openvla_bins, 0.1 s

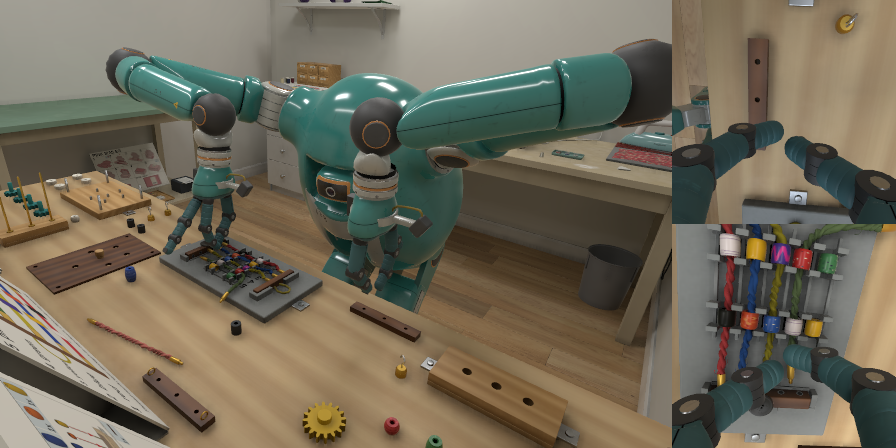R -233 30 806, -9 94 33, -43 26 -86, 47, tips 0 -9 145, 12 8 146, -12 103 128. L 52 86 634, -1 88 47, -61 37 -70, 48, tips 0 9 145, 12 -9 146, -12 -103 128. Base. Camera 434, 4 -91 -42

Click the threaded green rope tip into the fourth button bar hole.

126 126 131 127 159 142 96 128 128 128 128 128 128 128 128 128 128 128 128 128 128 128 98 128 128 128 128 128 128 128 128 128 128 128 128
